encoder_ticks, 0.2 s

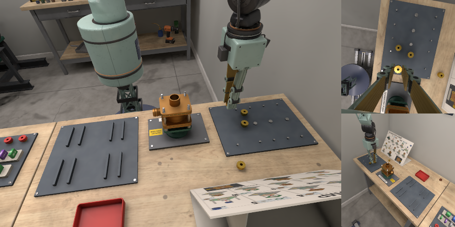R joints 53 45 108 0 26 -54, 479 -598 100, 1 -1 -100, 1 -100 1, 26. Torso joints 243. Camera 234 -1087 563, 4 70 -71, 99 -12 -7
2652,2563,3278,2048,2344,1438,26,243

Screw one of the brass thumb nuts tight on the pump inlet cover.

2682,2527,3288,2044,2375,1402,16,243
